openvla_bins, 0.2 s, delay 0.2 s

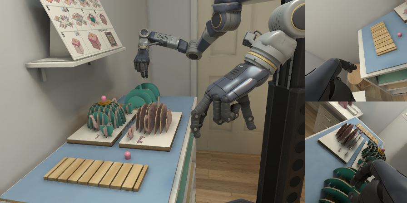R -39 -146 1262, 6 95 31, -17 32 -93, 13, tips 15 33 125, 24 60 125, 6 61 125, -10 41 66, -22 39 60. L 149 54 479, 6 94 32, 99 -9 7, 96, tips 15 12 123, 24 -105 125, 6 -106 126, -10 -40 66, -21 -39 60. Base. Camera 436, -6 -95 -32

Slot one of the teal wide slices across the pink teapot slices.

128 137 145 128 126 127 32 128 128 128 128 128 128 128 128 128 128 128 128 128 128 128 128 128 128 128 128 128 255 128 128 128 128 128 128 128 128 128 128 128 128 128 128 128 128 128 128
